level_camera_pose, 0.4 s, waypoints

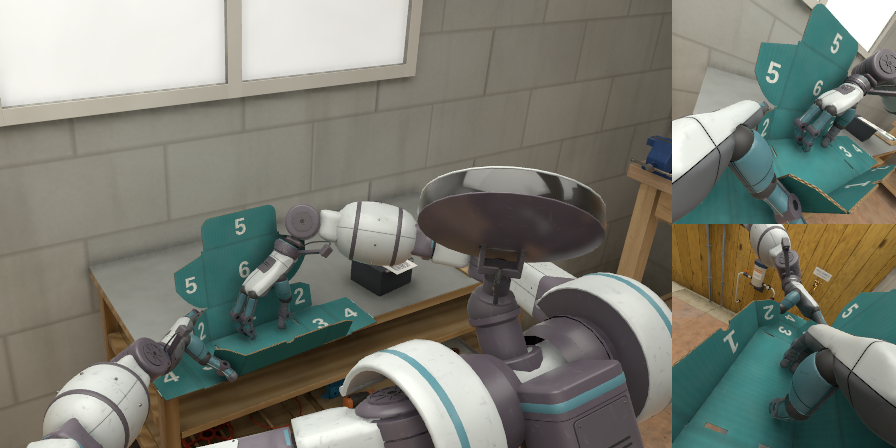R -109 940 1347, 5 99 -13, -83 -3 -55, 59, tips 22 18 154, 30 98 155, 6 98 154. L -195 938 1253, 74 55 38, 42 7 -91, 119, tips 21 36 136, 29 -153 136, 6 -141 148. Base. Camera 1784, 2 45 89, 100 -5 0
R473735587505599487417497445059t500500500i500500500m500500500 L451735563574555538542507409119t500500500i500500500m500500500 B500500500

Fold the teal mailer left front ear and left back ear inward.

R473738587506599486417498445059t499501499m500500501 L449736563576557529529510405119t500499501i500502502m500499499
